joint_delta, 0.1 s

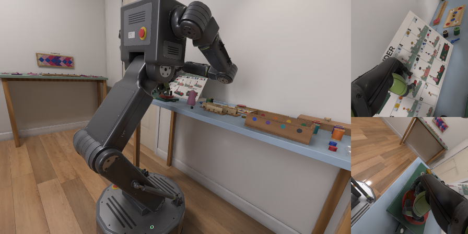R joints 58 8 -91 110 58 -58 1, 238 149 832, -1 0 -100, -17 99 0, 16, tips 17 26 106, 17 69 107, 6 44 74, -10 40 66, -22 39 59. L joints 55 63 -44 109 81 -71 -2, 484 263 995, 1 0 -100, -77 64 0, 13, tips 15 -27 124, 15 -67 125, 6 -44 74, -10 -41 66, -21 -40 60. Torso joints 423. Base. Camera -481 -636 1005, 71 64 -28, 69 -72 9

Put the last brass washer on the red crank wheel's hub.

R498501498501497501501501t500500500i500500500m500500500r500501500l500500500 L500500500500500500500499i500500500m500500500r500500500l500500499 B500500500
